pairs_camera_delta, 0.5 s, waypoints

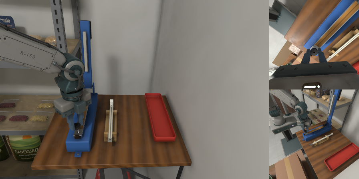R -208 124 659, -7 85 52, 64 -36 68, 26. Base. Camera 575, 7 -85 -53

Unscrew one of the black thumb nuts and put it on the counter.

position x=-62 y=-8 z=+7 rotation rx=-1.2 ry=+15.3 rz=+9.3 grip=-8 | base forward=+0 left=+0 turn_left=+0.0
